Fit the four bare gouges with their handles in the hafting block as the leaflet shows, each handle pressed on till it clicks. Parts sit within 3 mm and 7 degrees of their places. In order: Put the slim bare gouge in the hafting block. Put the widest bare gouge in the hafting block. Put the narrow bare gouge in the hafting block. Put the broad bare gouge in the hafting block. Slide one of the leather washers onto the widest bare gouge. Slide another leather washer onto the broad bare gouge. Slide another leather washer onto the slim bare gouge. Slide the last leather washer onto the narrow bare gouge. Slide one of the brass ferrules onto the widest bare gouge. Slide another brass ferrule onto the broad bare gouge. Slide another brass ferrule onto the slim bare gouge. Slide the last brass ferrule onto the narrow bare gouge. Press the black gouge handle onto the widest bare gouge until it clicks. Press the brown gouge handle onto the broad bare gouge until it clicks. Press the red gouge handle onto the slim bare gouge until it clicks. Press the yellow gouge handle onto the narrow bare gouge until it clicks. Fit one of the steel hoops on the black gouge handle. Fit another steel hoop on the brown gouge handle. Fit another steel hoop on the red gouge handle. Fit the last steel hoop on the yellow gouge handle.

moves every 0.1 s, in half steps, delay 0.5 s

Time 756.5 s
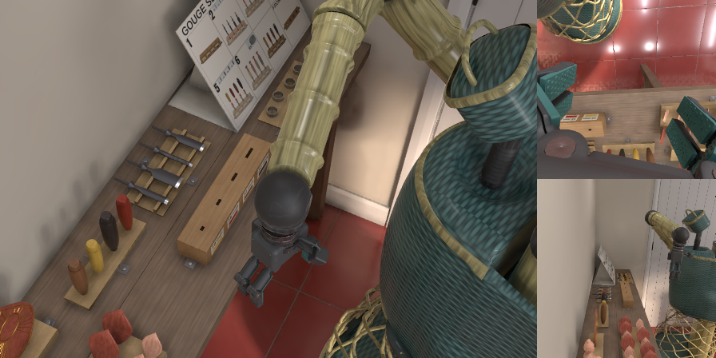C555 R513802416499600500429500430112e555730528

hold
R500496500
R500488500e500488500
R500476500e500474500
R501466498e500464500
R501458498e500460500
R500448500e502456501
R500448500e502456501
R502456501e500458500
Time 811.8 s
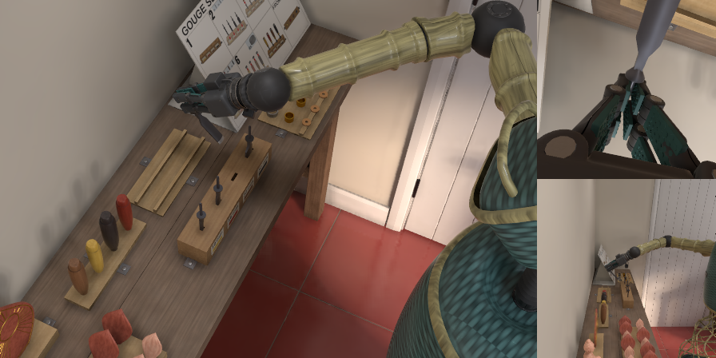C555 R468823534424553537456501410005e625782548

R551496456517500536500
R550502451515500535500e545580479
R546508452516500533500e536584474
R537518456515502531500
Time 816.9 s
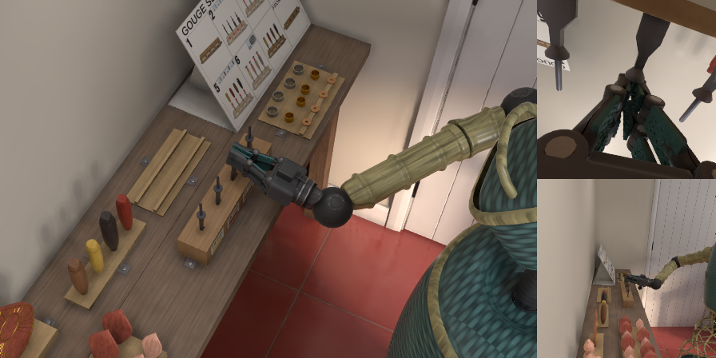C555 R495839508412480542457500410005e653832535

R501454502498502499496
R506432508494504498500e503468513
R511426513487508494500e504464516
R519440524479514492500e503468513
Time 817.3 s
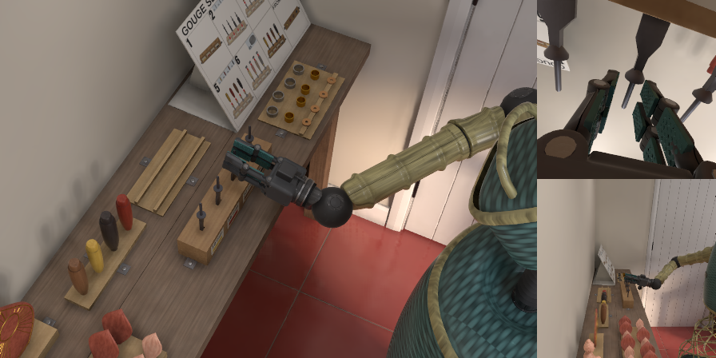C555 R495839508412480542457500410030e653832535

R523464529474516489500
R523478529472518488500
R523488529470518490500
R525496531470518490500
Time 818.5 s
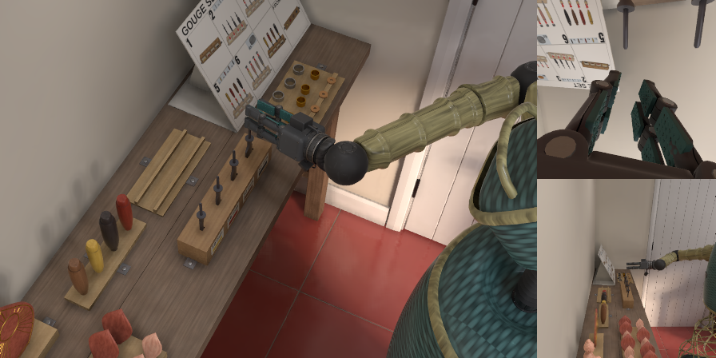C555 R506821522427519566432472433026e654817540

R523528529472520490500e502498501
R524528527472518488500e502496501
R522526527470518488500e501496502
R523526529470518488500e500496500
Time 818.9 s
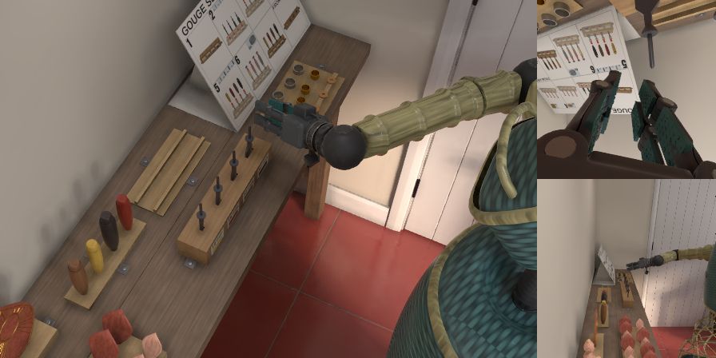C555 R512827529439540569421465451026e654815541

R523526529470518488500
R524528527470518488500
R522528527472518488500
R522528527472518488500
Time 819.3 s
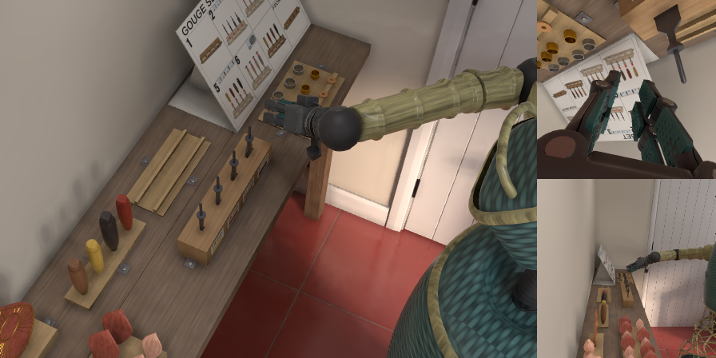C555 R516832534451557566413462468026e655814541

R524526527470518488500e501506498
R524524527470518488500
R524528527470518488500
R522526527472520488500
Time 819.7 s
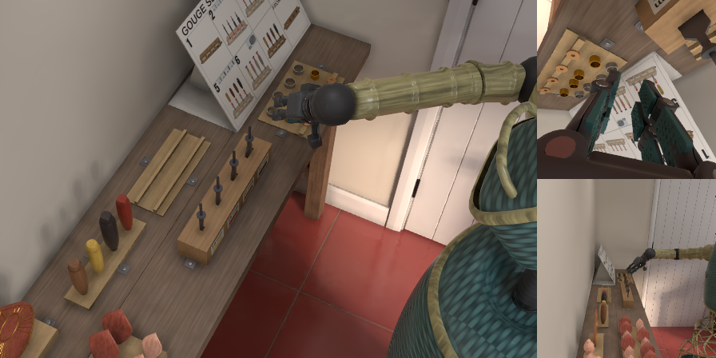C555 R522839541466576555407465491026e656813541

R522526527472520488500
R522524527472518490500
R522526527470518490500e501490502
R524526525470518488500e498482506
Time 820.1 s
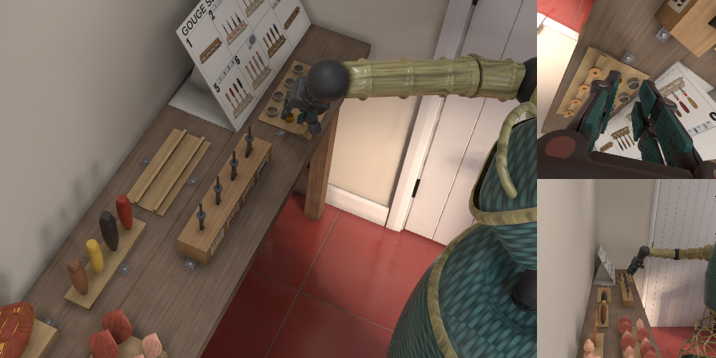C555 R528845547480590540404473512026e657814541

R522524525474516489500
R517520521479512492500
R511514513485510494500
R505506505493506496500
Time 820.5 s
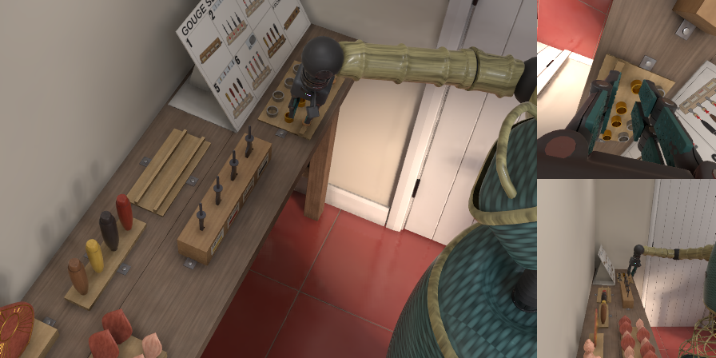C555 R532851552490597524405484528026e657814541

hold
R500498500500500500500
hold
R498504499
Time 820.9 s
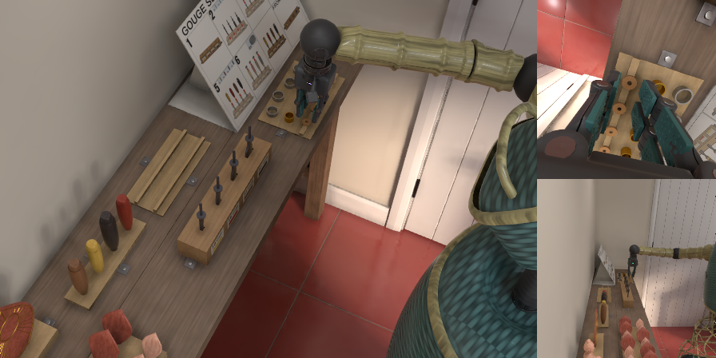C555 R537857558500600503409499542026e656812542

R493516496
R489524495
R491528495
R495528497
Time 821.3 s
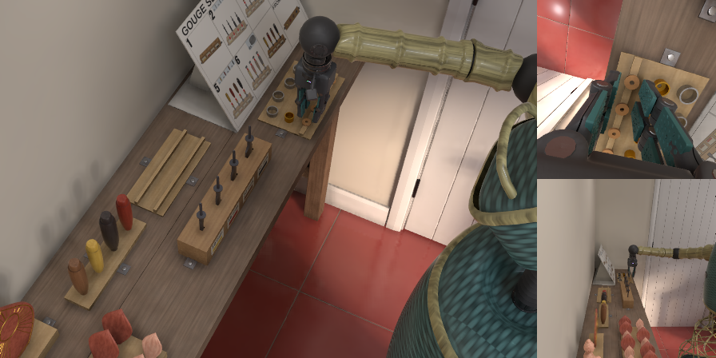C555 R538857558501600500410501544026e656812542

R497526497499498502500
R499518498
R500510500500500500500
hold
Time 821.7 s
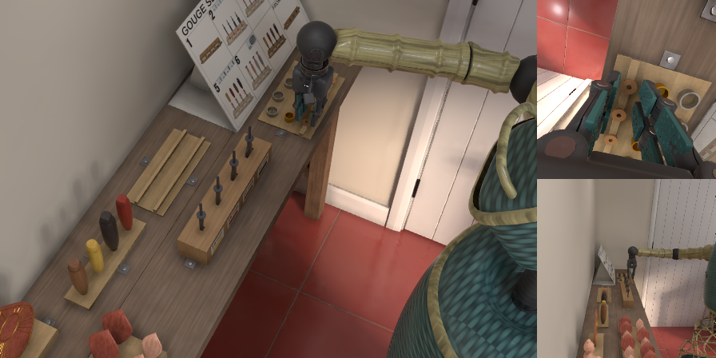C555 R536861558501600500410501544026e655813542

hold
R499498498500500500490
hold
hold
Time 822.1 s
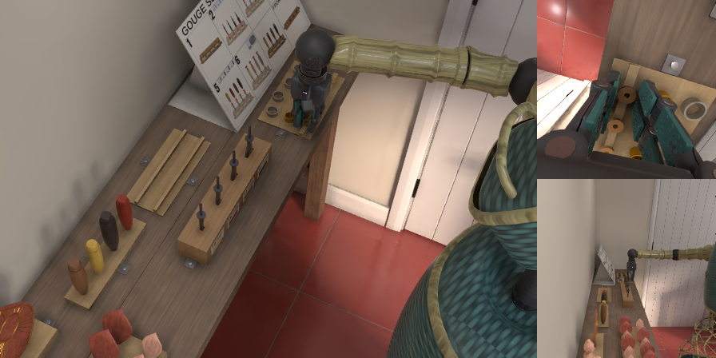C555 R536866558500600500410500543026e655815541

hold
R500494500500500500491
R499478498500500500491
R492458492500500500491
R479440478
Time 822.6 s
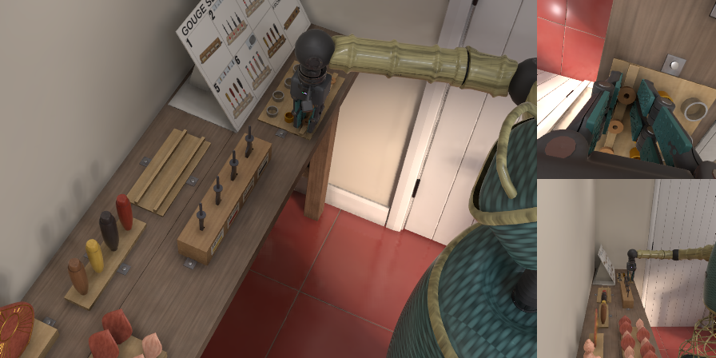C555 R536866558501600500410500543018e655815541

R466430464
R454430455e456462511
R449432449e447462511
R446432446e441462511
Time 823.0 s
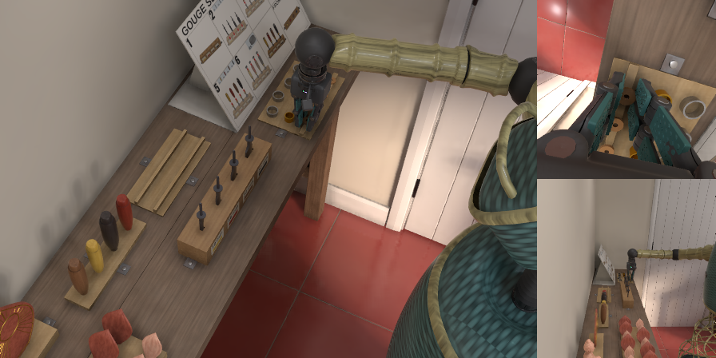C555 R536864558500600500410500543017e654814541

R448436447e445454512
R447434449e443444512
R446436444e444438510
R445442444e436440506
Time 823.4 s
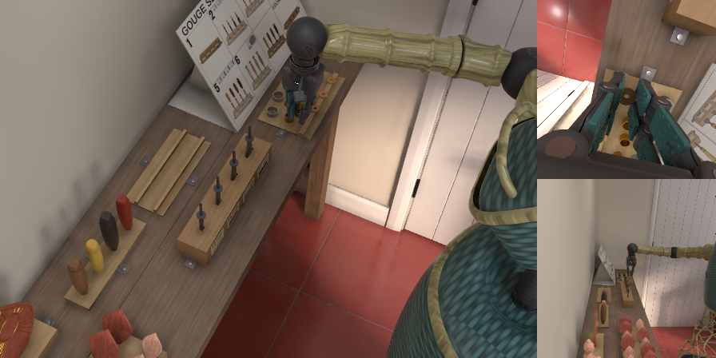C555 R529850551500600500410500543016e648808544

R442452445e439442502
R448478453e447466498
R459500466
R477518479
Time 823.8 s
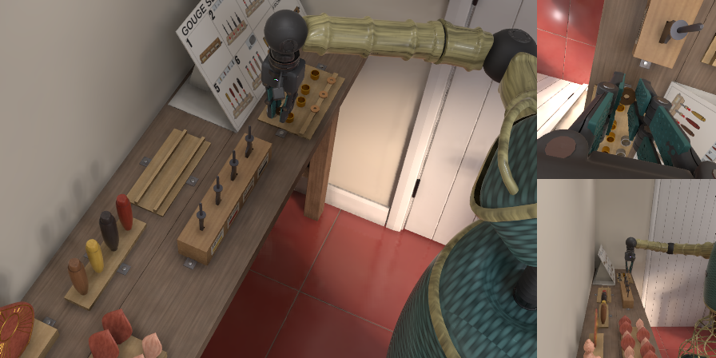C555 R517835540500600500410500543016e635797546

R490520491
R499512498
R500502500
hold
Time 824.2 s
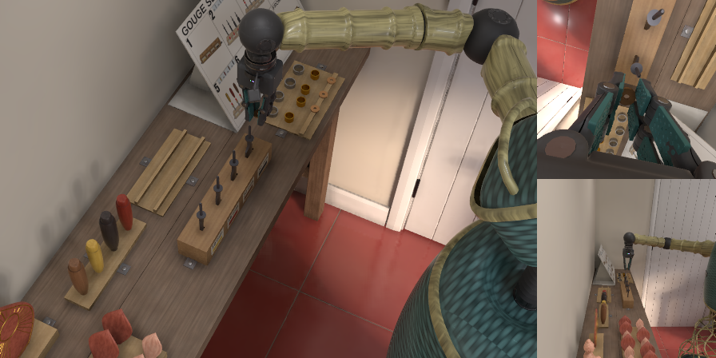C555 R505826528501600500410500543016e622786547

hold
hold
R498502499
R498504499
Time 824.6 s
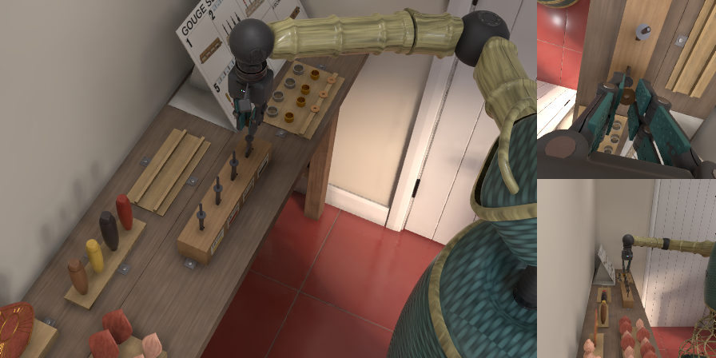C555 R502829525500600500410500543016e619787546

R498508499
R500510500
R500510500
R500510500
R500510500
R501510498
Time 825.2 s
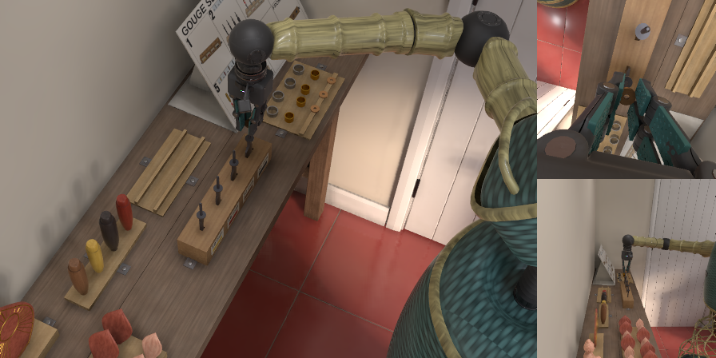C555 R501830526500600500410500543016e619788546

R501510498
R500510500
R498510499
R499510498
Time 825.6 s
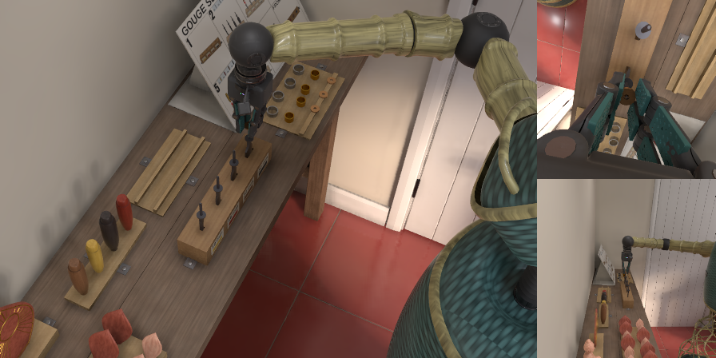C555 R501832526500600500410500543016e619789546

R501510498
R500510500
R500510500
R500510500
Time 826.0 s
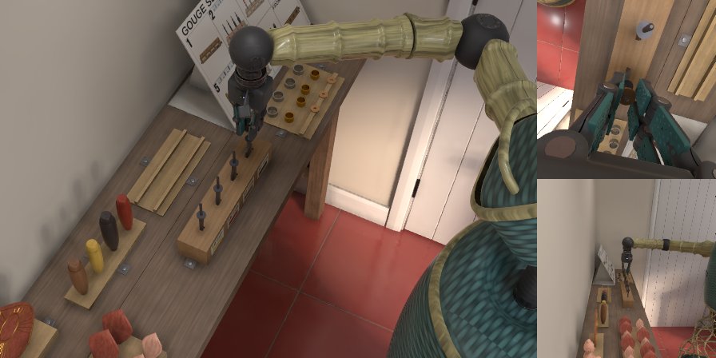C555 R501834526500600500410500543016e619789546

R500510500
R500510500e496510499
R499510498e496510499
R499510498e502510499
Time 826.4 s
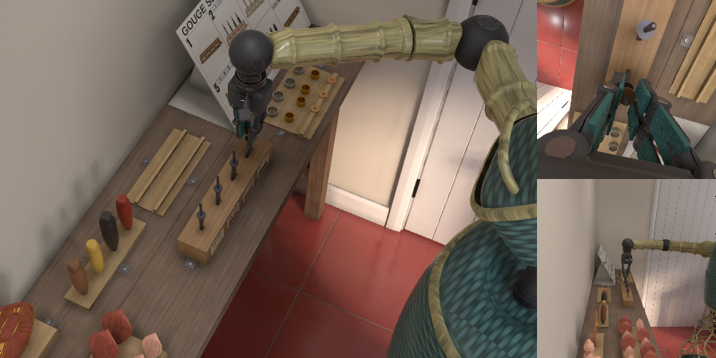C555 R501837526500600500410500543016e619790546

R500508500
R501512498
R501512498
R500500500
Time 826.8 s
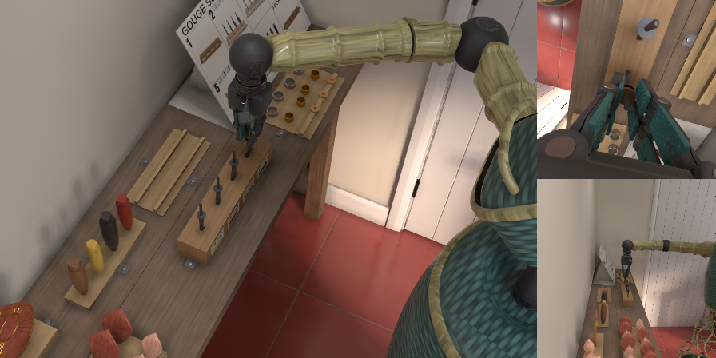C555 R501839526500600500410500543016e619792546

hold
hold
hold
hold
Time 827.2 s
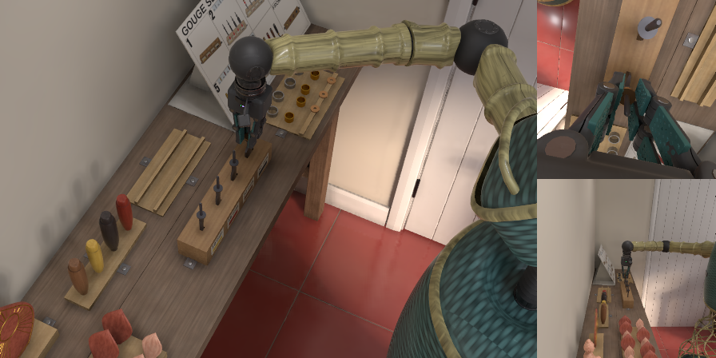C555 R501841526500600500410500543016e619793546

hold
R500500500500500500510
hold
hold
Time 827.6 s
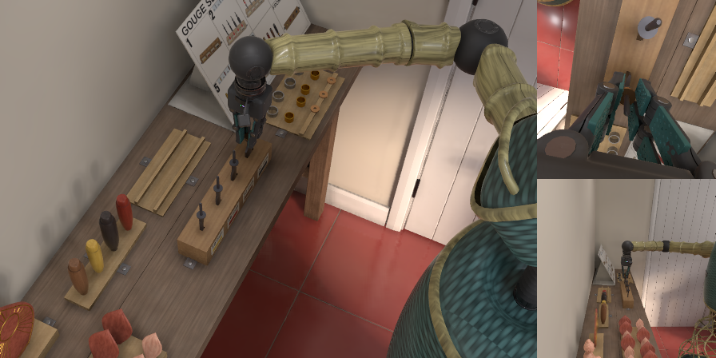C555 R501841526500600500410500543016e619793546

hold
R501494498
R501476498
R501454502
R508432510
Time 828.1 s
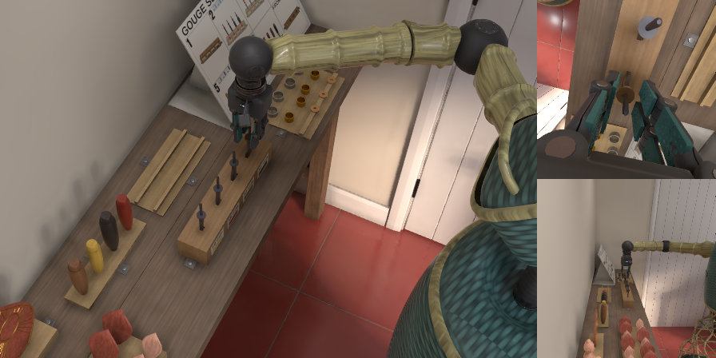C555 R501841526500600500410500543027e619793546

R522432527e521472506
R543468549e546490506
R559512567e567504505
R565538573e576510504
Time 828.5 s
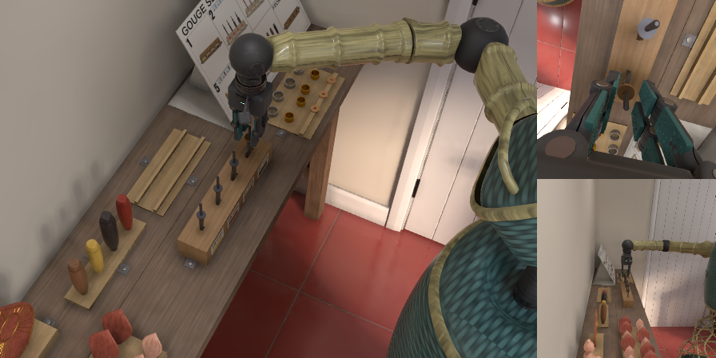C555 R501838526500600500410500543026e619792546

R564550569e572516501
R562556562e569520498
R562556562e563514496
R562556562e564514494
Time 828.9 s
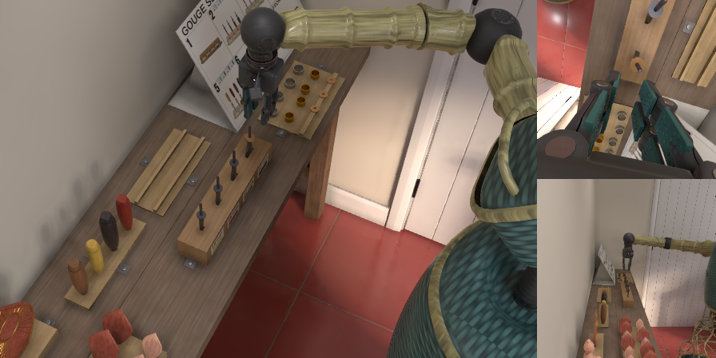C555 R508828534500600500410500543027e625786547

R562556562e560516493
R561554560e556514492
R555550556e548512492
R546542545
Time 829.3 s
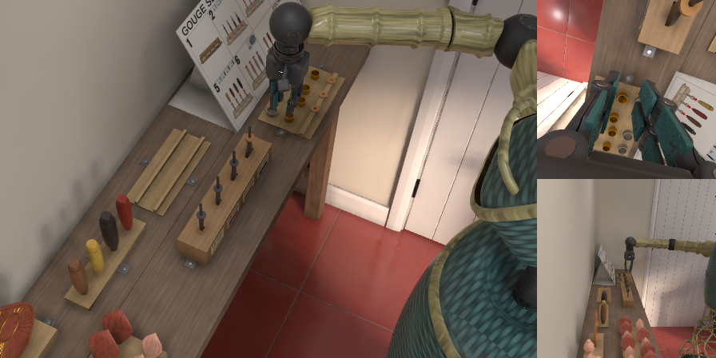C555 R523839549500600500410500543026e641790547

R533530532
R515512514
R503502503
R499500498502500499500
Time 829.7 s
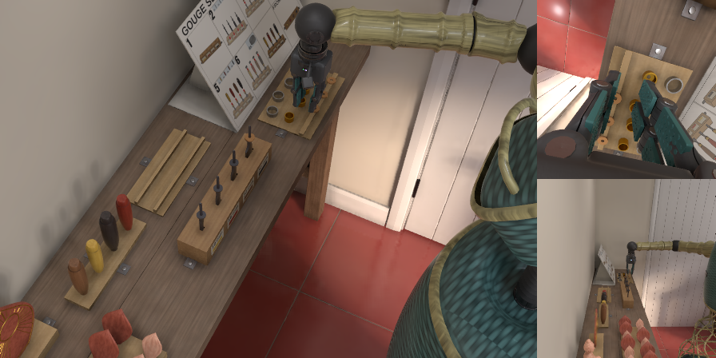C555 R537852562500600500410501543026e654793546

hold
hold
R500498500
hold
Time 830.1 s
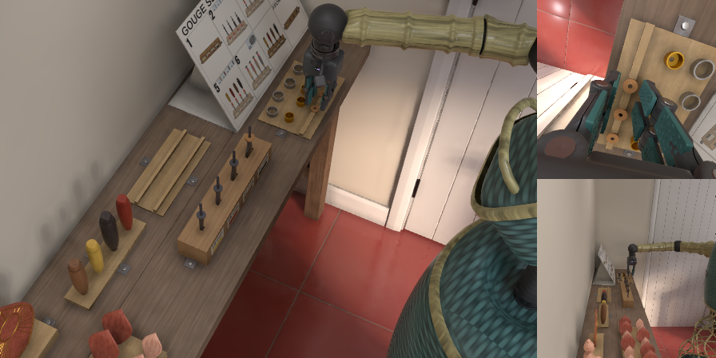C555 R543857568500600500410500543027e660794545

R498496499
hold
hold
R496512499
R494526500
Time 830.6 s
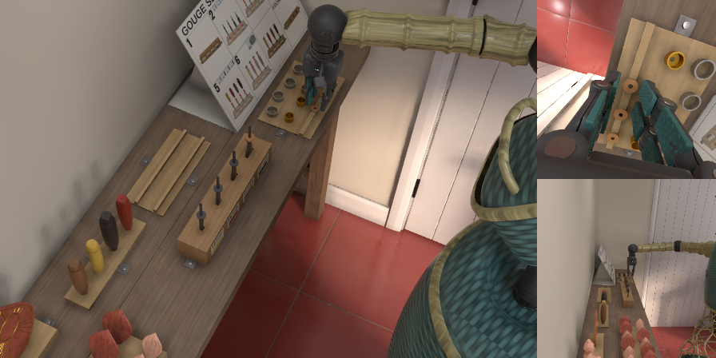C555 R543857568501600501410500543027e660794545

R496532501
R498528499499500502500
R499524498
R498520499
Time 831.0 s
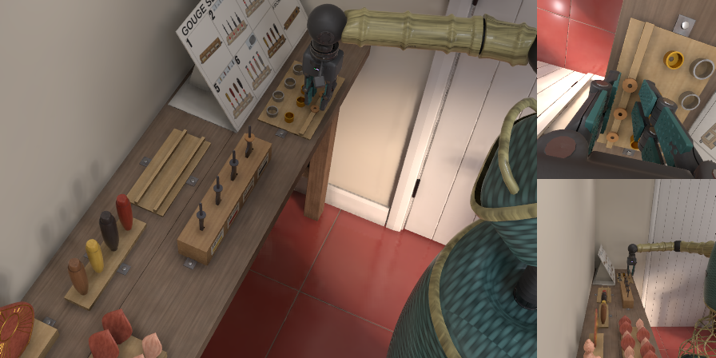C555 R542857568501600501410501543027e660794545

R498512499
hold
hold
R501498498500500500490
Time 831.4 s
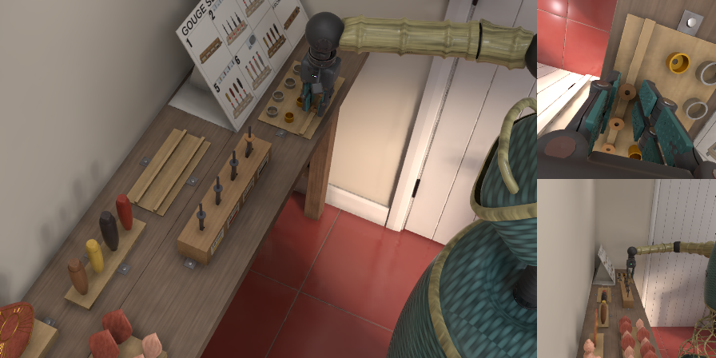C555 R542864568500600500410500543027e659796544

hold
hold
R498498499500500500497
hold
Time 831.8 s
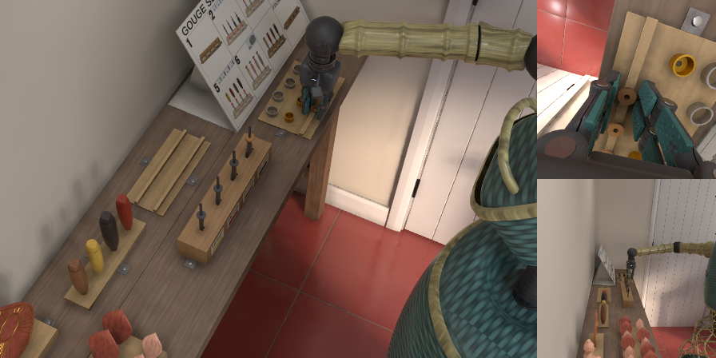C555 R541866568500600500410500543026e659797544

hold
R501496498500500500491
R499480498500500500491e500500500
R494460492500500500492e498494501
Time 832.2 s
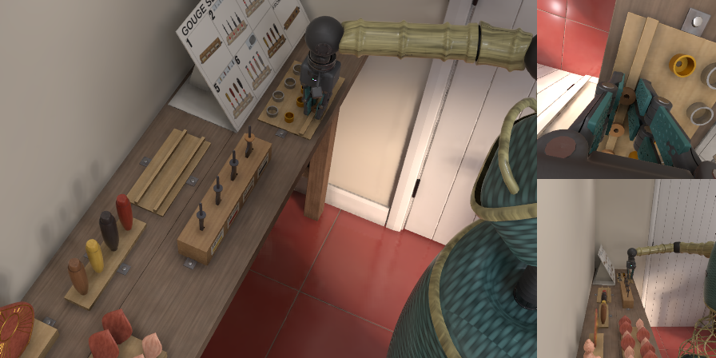C555 R542866568500600500410500543017e659797544

R479444470e486486505
R464436449e471484507
R453438434e459488508
R449442428
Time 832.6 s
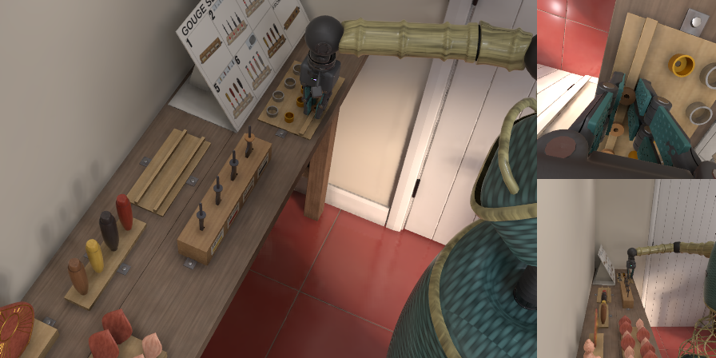C555 R541865568500600500410500543017e659796544

R449444426
R449444426
R445444425e441488505
R447446426e435490503
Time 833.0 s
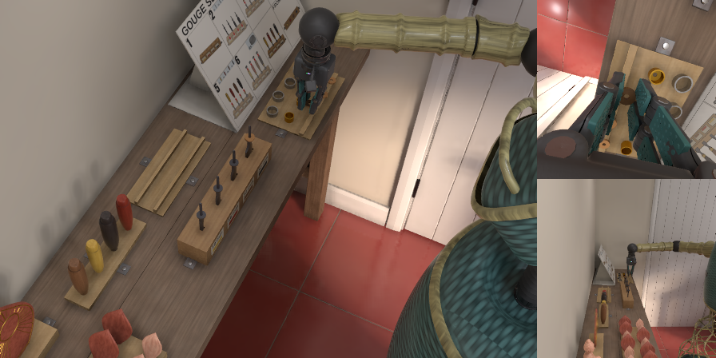C555 R536853561500600500410500543016e656794545

R447446426e437488502
R447446426e432482500
R443448425e430484498
R441458424e425490495
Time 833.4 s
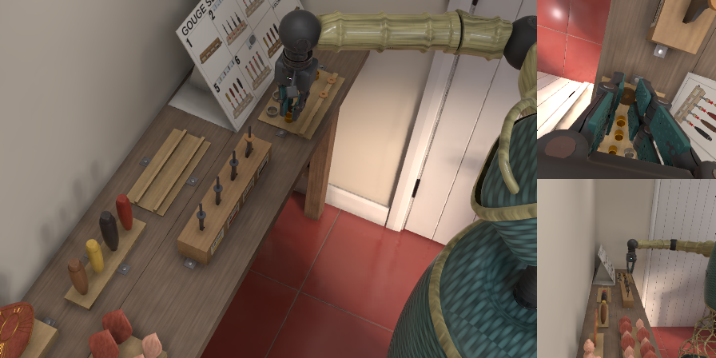C555 R524840545500600500410500543016e646790547

R437474425e418492491
R436490429e418496489
R443504443e433502488
R457518460e451510489
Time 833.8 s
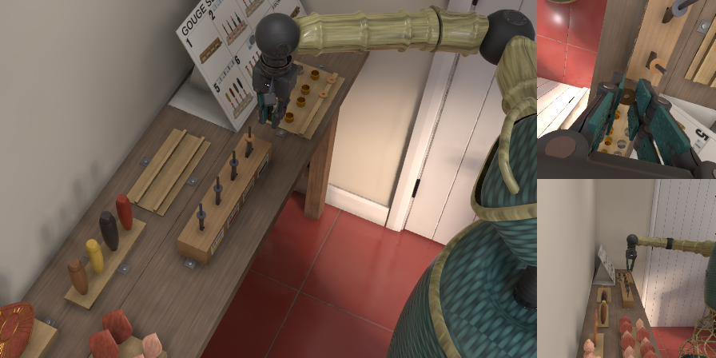C555 R512828528500600500410500543016e632787548

R475524477e475512493
R490526489e491516495
R497516495
hold
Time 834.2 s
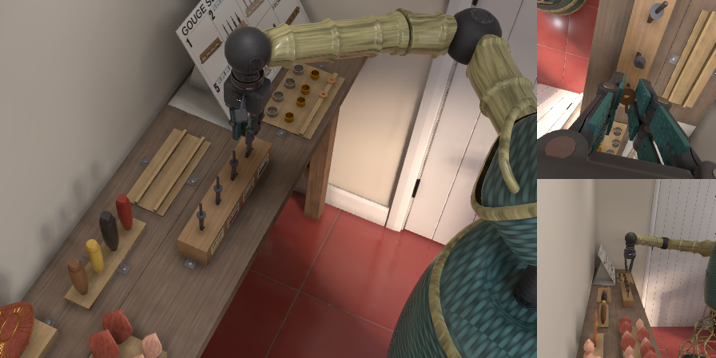C555 R498824513500600500410500543016e614785546

hold
hold
hold
R499500502
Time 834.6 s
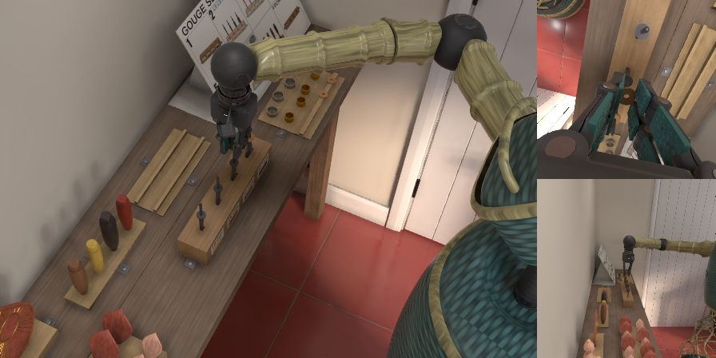C555 R493829508500600500410500543016e607788544

R499504502
R501508502
R500510500
R500510500
R501510498
R500510500
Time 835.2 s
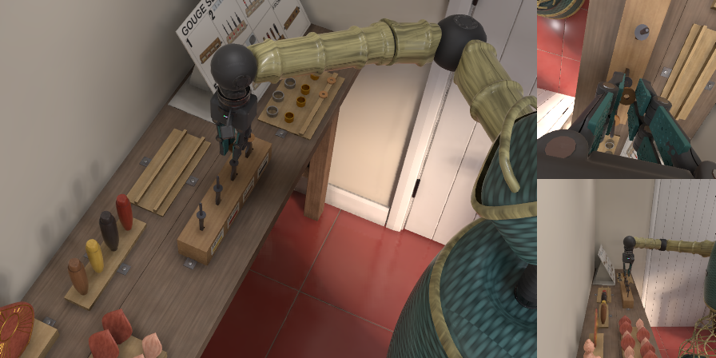C555 R493829508500600500410500543016e607788544

R498510499
R498510499
R501510498
R500510500
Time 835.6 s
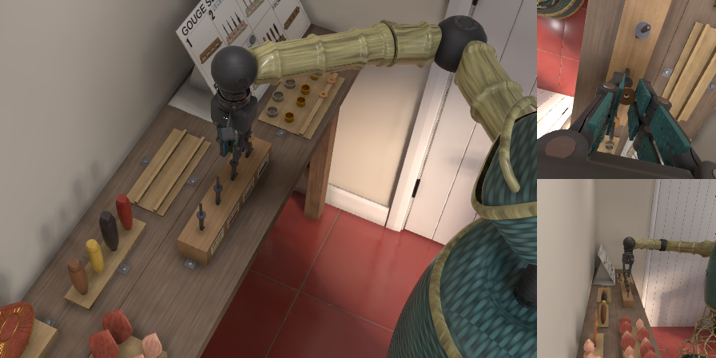C555 R493831509500600500410500543016e607789544

R500510500
R500510500
R501510498
R501510498
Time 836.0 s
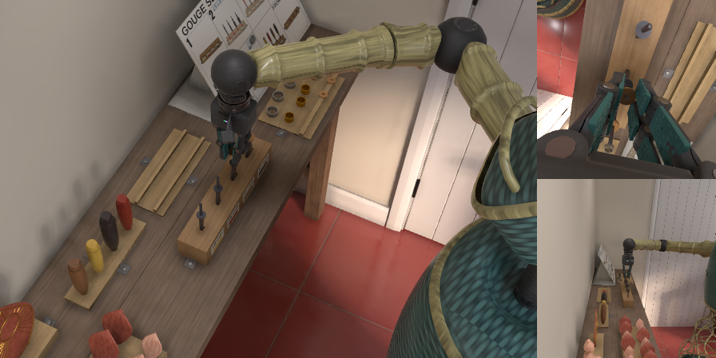C555 R493834509500600500410500543016e607790544

R500510500
R500510500
R498510499
R499510498
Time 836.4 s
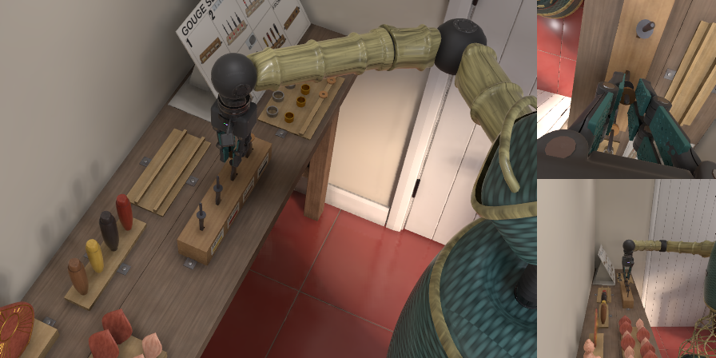C555 R493836509500600500410500543016e608791544

R501510498
R500510500
R500510500e502510501
R500512500e502510501
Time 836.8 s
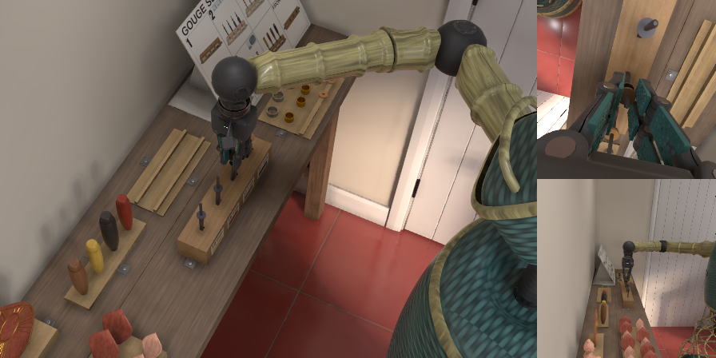C555 R493838509500600500410500543016e608792544

R500500500
hold
hold
hold
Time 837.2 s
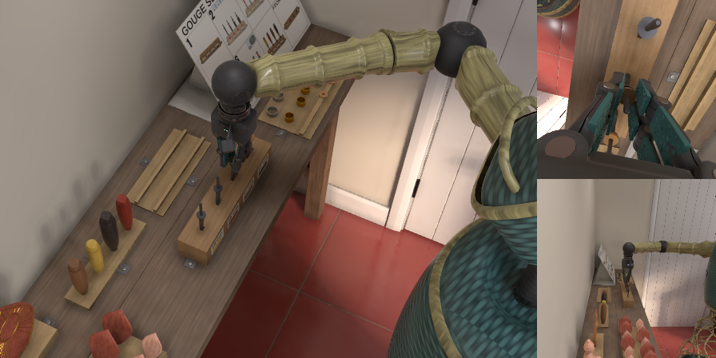C555 R493841509500600500410500543016e608793544

hold
hold
R501500498500500500510
hold
